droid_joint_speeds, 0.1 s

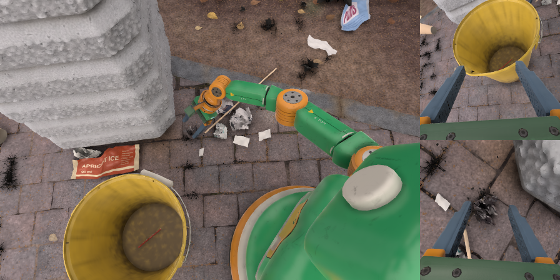R joints 70 23 -79 39 -83 56 -65, 528 -129 58, 28 39 -88, 93 -34 15, 58. L joints 101 123 -54 112 132 -90 131, 256 328 364, 67 -39 -63, -68 -68 -29, 80. Torso joints 15. Camera 227 98 846, 25 -27 -93, -79 -62 -4

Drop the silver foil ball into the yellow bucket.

[-0.15, -0.38, 0.13, -0.77, 0.14, -0.08, -0.55, 0.27, 0.00, 0.00, 0.00, 0.00, 0.00, 0.00, 0.00, 0.00, 0.000]
